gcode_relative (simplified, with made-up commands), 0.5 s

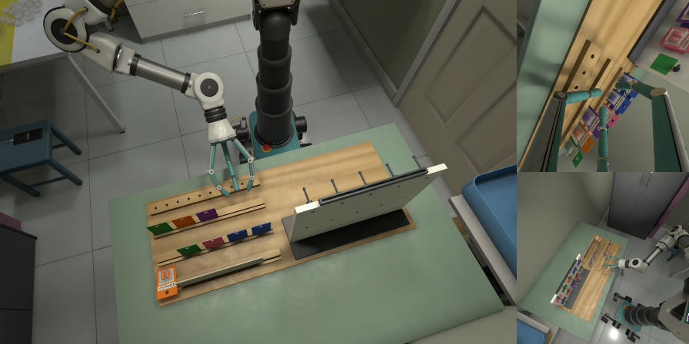R 487 -191 67, 76 13 -64, 63 10 77, 40, tips 0 -9 200, 31 17 200, -31 18 200. Base. Camera 851 -149 889, -44 3 -90, 13 99 -4

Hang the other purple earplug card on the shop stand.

G91 G1 X-5.7 Y-77.6 Z-6.3 A-0.3 B1.4 C0.0 S40.3
